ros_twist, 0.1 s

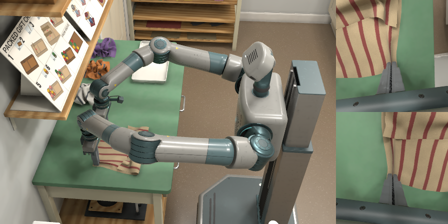R 733 -43 813, 2 0 -100, 1 100 0, 2. L 737 151 813, 1 1 -100, 1 100 1, 2. Base. Camera 289 1256 2195, 8 -72 -69, -100 -10 -2

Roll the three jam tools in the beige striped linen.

right_twist: {linear: {x: -0.030, y: 0.003, z: 0.059}, angular: {x: 0.01, y: -0.21, z: -0.02}}
right_gripper: {position: 0.000}
left_twist: {linear: {x: -0.034, y: 0.003, z: 0.056}, angular: {x: -0.02, y: -0.24, z: 0.01}}
left_gripper: {position: 0.000}
cmd_vel: {linear: {x: 0.000, y: 0.000}, angular: {z: 0.00}}
